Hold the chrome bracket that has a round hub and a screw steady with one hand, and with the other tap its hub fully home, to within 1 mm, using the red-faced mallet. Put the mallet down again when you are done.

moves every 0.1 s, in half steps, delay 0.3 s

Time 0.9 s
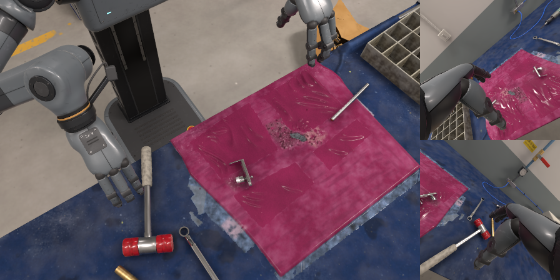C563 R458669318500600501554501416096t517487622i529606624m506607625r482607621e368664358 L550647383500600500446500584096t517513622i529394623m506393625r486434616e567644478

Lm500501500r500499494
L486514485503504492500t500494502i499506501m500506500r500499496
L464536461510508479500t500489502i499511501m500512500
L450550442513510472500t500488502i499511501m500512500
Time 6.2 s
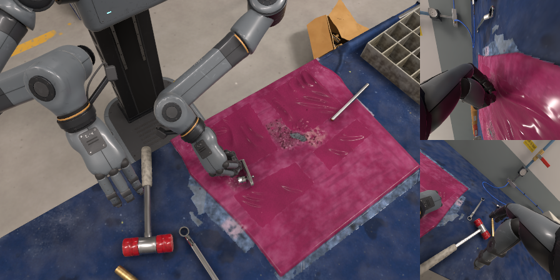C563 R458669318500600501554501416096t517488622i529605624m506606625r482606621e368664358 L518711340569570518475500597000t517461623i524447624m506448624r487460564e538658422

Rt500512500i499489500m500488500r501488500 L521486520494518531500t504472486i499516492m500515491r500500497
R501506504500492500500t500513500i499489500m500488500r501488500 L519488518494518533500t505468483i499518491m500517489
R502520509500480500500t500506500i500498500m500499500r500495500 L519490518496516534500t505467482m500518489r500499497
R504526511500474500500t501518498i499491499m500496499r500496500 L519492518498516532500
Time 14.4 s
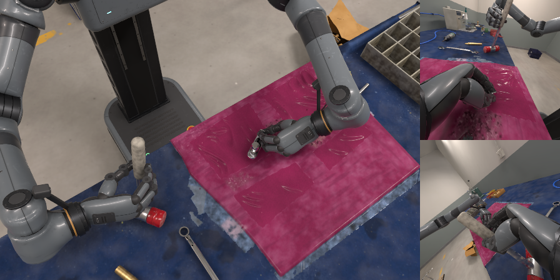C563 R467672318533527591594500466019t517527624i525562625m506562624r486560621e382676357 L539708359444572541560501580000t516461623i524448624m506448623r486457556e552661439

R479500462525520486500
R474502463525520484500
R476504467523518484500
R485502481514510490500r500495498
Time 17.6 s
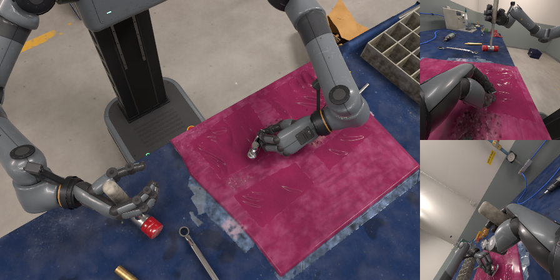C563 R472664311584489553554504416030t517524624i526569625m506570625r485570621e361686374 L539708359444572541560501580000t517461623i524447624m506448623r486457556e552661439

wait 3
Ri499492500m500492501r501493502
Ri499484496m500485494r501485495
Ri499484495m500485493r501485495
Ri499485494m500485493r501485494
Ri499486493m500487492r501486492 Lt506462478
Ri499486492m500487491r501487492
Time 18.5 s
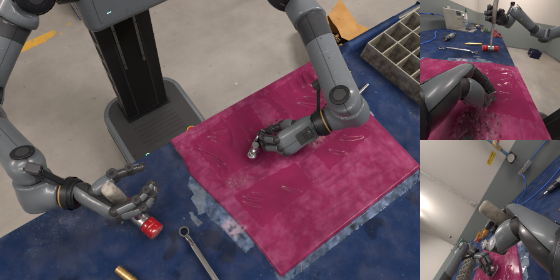C563 R471665311584489553553503415023t517524624i525563625m506563625r486564621e361686374 L539708359444572541560501580000t517461623i524447624m506448623r486457556e552661439

Ri499487492m500488490r501487491
Ri499491493m500489490r501489490
Ri500494494m500490489r501489490
Rm500491488r501490489
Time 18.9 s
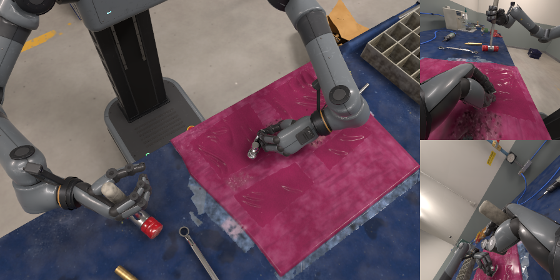C563 R471665311584489553553503416004t517524624i523543616m506545613r487545611e361686374 L539708359444572541560501580000t517461623i524447624m506448624r486457556e552661439

Ri500498496m500492488r501491489
Ri500498496m500495490r500492488
Ri500501498m500503498r500502497
Ri500499496m500499494r500497492
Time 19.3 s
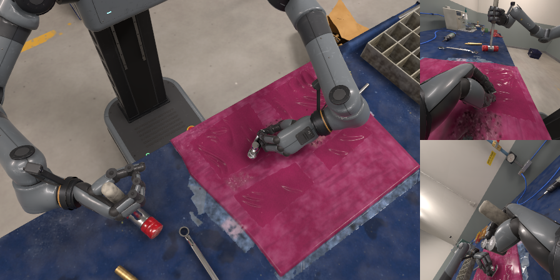C563 R471665311584489553553503416000t517524624i523534608m506532600r488531599e361686374 L539708359444572541560501580000t517461623i524447624m506448624r486457556e552661439

Ri500498495m500499493r500498492
Ri500497495m500498492r500497491
Ri500498495m500500494r500499493
Ri500499495m500501495r500500494
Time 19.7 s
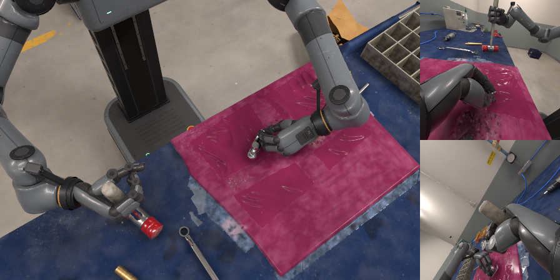C563 R471665311584489553553503416000t517523624i523533604m506530592r489527590e361686374 L539708359444572541560501580000t517461623i524447624m506448624r486457556e552661439

Ri500499496m500501495r500500494
Ri500499495m500501495r500501494
Ri500499495m500502495r500502496
Rm500502496r500503497
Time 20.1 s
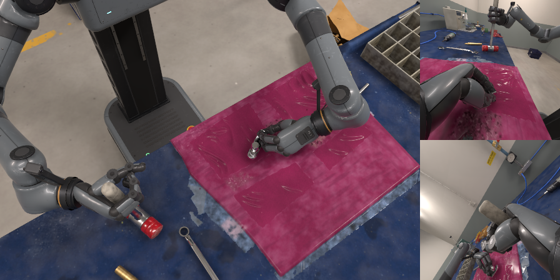C563 R471665311584489553553503416000t517524624i523530597m506528583r489524579e361686374 L539708359444572541560501580000t517461623i524447624m506448624r486457556e552661439

Ri500500495m500502496r500503498
Ri500500495m500502496r500503498
Ri500500495m500503496r500503497
Rt496480500i500501496m500503496r500503497
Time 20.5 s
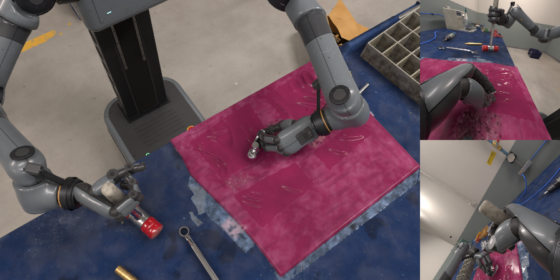C563 R471665311584489553554503416000t517523624i523530592m506530577r488526573e361686374 L539708359444572541560501580000t517461623i524447624m506448624r486457556e552661439

Rt495473499i500500495m500503496r500502495
Rt496475499i500500495m500503496r500502495
Rt498486499i500501495m500503497r500502495
Ri500501496m500503497r500502495
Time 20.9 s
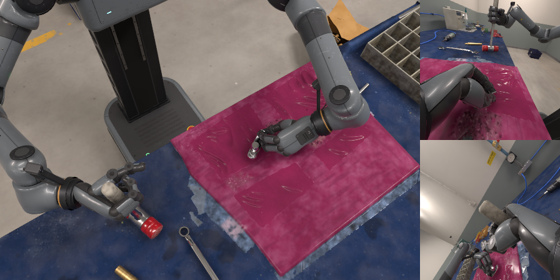C563 R471665311584489553553503416000t517521624i523530587m506534572r488530570e361686374 L539708359444572541560501580000t517461623i524447624m506448624r486457556e552661439

Ri500501496m500503497r500502495
Ri500502496m500503497r500502495 Lt507462477i499511495
Ri500502496m500503497r500503496
Ri500502496m500504497r500503497
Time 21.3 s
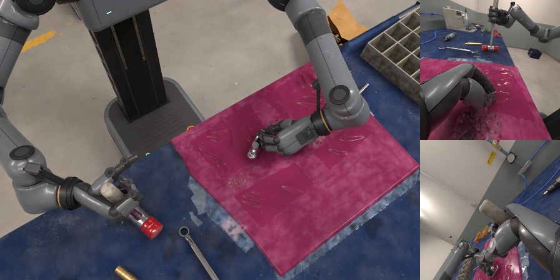C563 R471665311584489553553503416022t512496623i523531581m506536568r488532564e361686374 L539708359444572541560501580000t517461623i524447624m506448624r486457556e552661439

Ri500502496r500504498
L496506497
hold
hold
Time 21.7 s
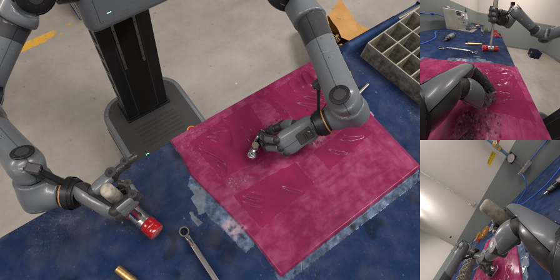C563 R471665311584489553553503415024t512495624i524534575m506538567r487534561e361686374 L539708359444572541560501580000t517461623i524447624m506448624r486457556e552661439

Rt501507500i500502496m500503497r500503497
Rt503518501
Rt505531502
Rt505533501i500503497
Rt505532498m500503496
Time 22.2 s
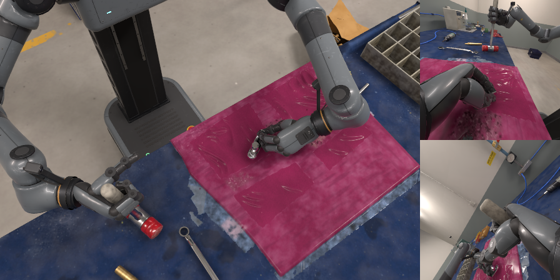C563 R471665311584489553553504415022t513499624i524536571m506538567r487535561e361686374 L539708359444572541560501580000t517461623i524447624m506448624r486457556e552661438

Rt505526495i500503497
Rt504519495i500503497
Rt503514495
Rt502512495i500502497r500503497
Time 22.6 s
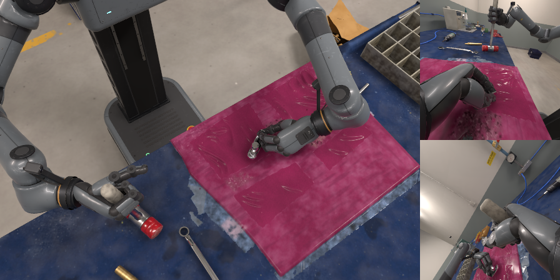C563 R471665311584489553553503415000t519535625i524539568m506538566r487535561e361686374 L539708359444572541560501580000t517461623i524447624m506448624r486457556e552661438

R500502498t502510495i500502496m500503497
hold
hold
R502484498498498502500 L496504497505500497500
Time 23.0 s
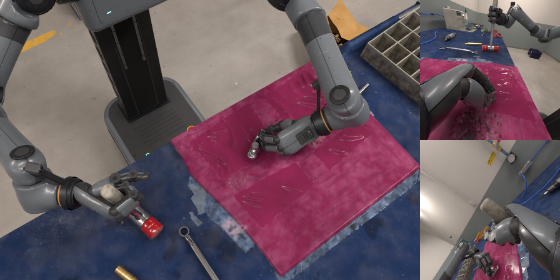C563 R471664311584489553553503415000t521548620i524540568m506539566r487536561e361686374 L539708359444572541560501580000t517461623i524447624m506448624r486457556e552661438

R504466501493496505500 L497502495507500495500
R505456505482492509500 L495502495507500495500
R509462508473488513500 L495502495507500495500
R511476508469486515500 L495502495509500496500
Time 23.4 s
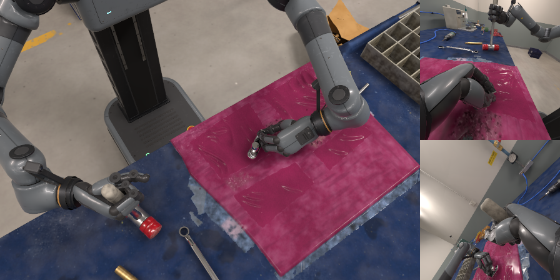C563 R472662311584491554554502416000t522550618i524540567m506539566r487536561e361685374 L539707359445572542560499580000t517461623i524447624m506448624r486457556e552661438

R511492508469486515500e513478476 L495502495509500496500
R511508508467486512500e514484480 L495502495507500493500
R511518508467486512500e517490483 L495502495507500493500
R511522508467486512500e517492485
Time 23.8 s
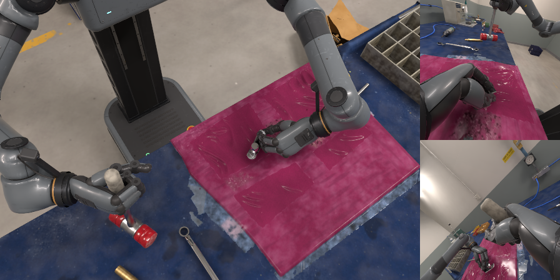C563 R474657313578509561562492422000t522550618i524540567m506539566r487536561e363680368 L539707358447571546560494580000t517461623i524447624m506448623r486457556e551659436

R511520508467486512500e517492485
R513522508467484512500e517490485
R513518508465484512500
R511510508465484512500
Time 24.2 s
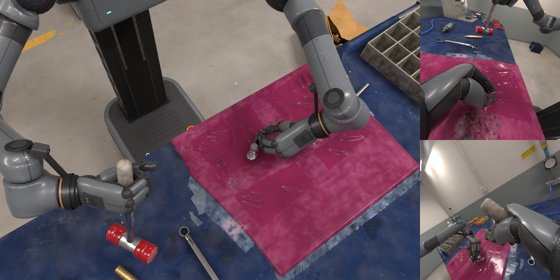C563 R476661316570531565571479433000t522550618i524540567m506539566r487536561e367678364 L538706358449571548560489579000t517461623i524447624m506448624r486457556e551658435

R510502510468484510500
R510498510468484510500
R511496508465484512500 Lt507461477i499510496
R511498508465484512500
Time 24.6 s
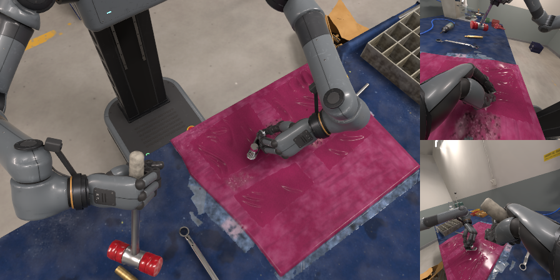C563 R478665318559551563581471448000t522550618i524540567m506539567r487536561e371676361 L538706358449571548560489579000t517461623i524447624m506448624r486457556e551658435

R511498508466484510500
R511498508466482508500
R509498508466482508500
R509498508466482510500
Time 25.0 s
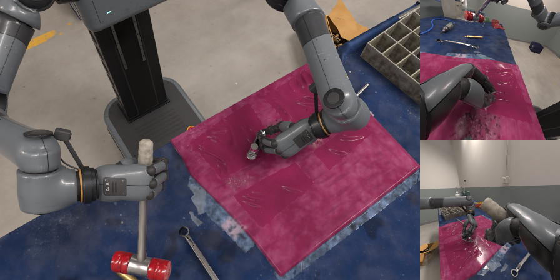C563 R480666320548567556588467464000t522550618i524541567m506539567r487536561e375672357 L538706358449571548560489579000t517461623i524447624m506448624r486457556e551658435

R511498508466482510500
R511500508466482508500
R509500508466482508500
R509498508466482508500
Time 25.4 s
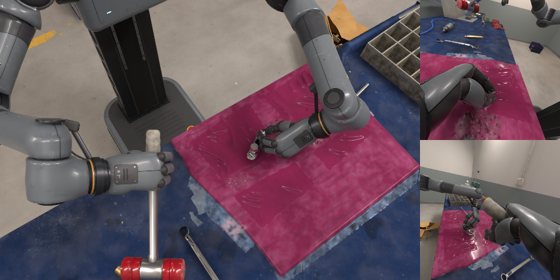C563 R482666322535584542594467488000t522550618i524541567m506539567r487536561e378669354 L538706358449571548560489579000t517461623i524447624m506448624r486457556e551658435

R509498508466482508500
R509500508466480508500
R507500507468480508500
R509502508468480508500
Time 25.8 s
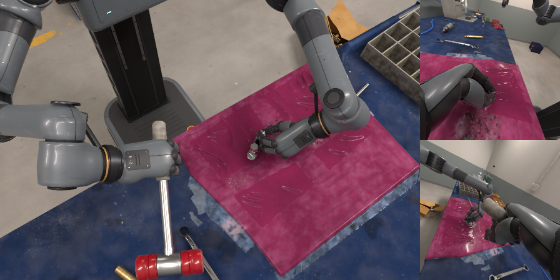C563 R484667323526592528596471506000t522550618i524541567m506539567r487536561e382665352 L538706358449571548560489579000t517461623i524447624m506448624r486457556e551658435

R509502506468480508500
R507500505468480506500
R507502505468480506500
R507504505468480508500
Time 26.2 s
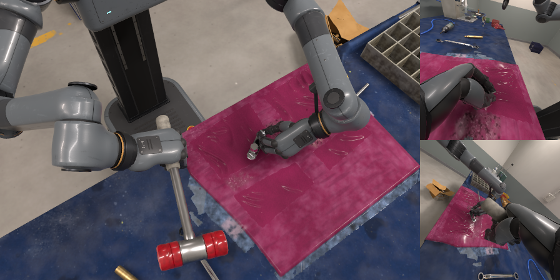C563 R485668324517598509595481526000t522550618i524541567m506539567r487536561e385662350 L538706358449571548560489579000t517461623i524447624m506448624r486457556e551658435

R505502505468480508500
R506502503468480506500
R506502503468480506500
R506506503470480509500
